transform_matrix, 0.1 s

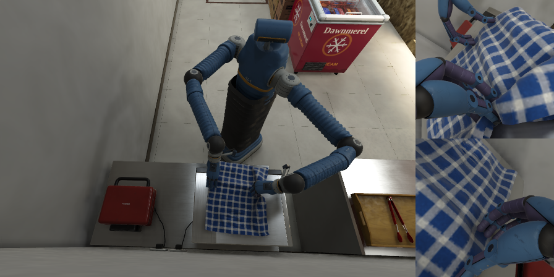R 765 405 1208, -3 -3 -100, 76 65 -5, 68, tips 16 0 143, 23 84 142, 6 84 142, -10 85 138. L 641 612 1229, 0 0 -100, -72 70 0, 0, tips 11 -37 144, 25 -46 143, 3 -50 146, -11 -43 138. Camera 1007 640 2267, -30 -37 -88, -77 64 0
right matrix: -0.653 0.756 -0.034 0.765 0.757 0.652 -0.034 0.405 -0.004 -0.048 -0.999 1.208; gripper: 0.068; thumb: 0.016 0.000 0.143; index: 0.023 0.084 0.142; middle: 0.006 0.084 0.142; ring: -0.010 0.085 0.138
left matrix: -0.695 -0.719 0.003 0.641 -0.719 0.695 0.004 0.612 -0.005 0.001 -1.000 1.229; gripper: 0.000; thumb: 0.011 -0.037 0.144; index: 0.025 -0.046 0.143; middle: 0.003 -0.050 0.146; ring: -0.011 -0.043 0.138

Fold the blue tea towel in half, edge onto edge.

right matrix: -0.666 0.746 -0.015 0.770 0.746 0.666 -0.018 0.411 -0.003 -0.023 -1.000 1.224; thumb: 0.015 -0.001 0.143; index: 0.024 0.083 0.142; middle: 0.005 0.084 0.143
left matrix: -0.695 -0.719 0.003 0.641 -0.719 0.695 0.005 0.612 -0.005 0.001 -1.000 1.229; thumb: 0.018 -0.070 0.136; index: 0.019 -0.029 0.134; middle: 0.005 -0.032 0.136; ring: -0.010 -0.042 0.137
